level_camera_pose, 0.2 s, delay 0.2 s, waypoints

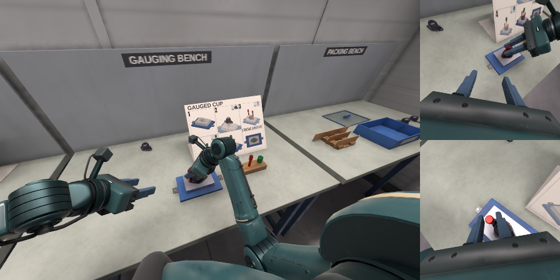R -80 434 368, -58 79 21, 34 0 94, 26. L -200 358 252, 30 70 65, 90 1 -43, 56. Base. Camera 1374, 0 60 80, 100 0 0
R480608342442579521534500594026 L450589313530570565590501457056 B500500500

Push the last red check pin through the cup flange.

R490597343442579521534500594026 L450589313531570564590500456056 B501500500
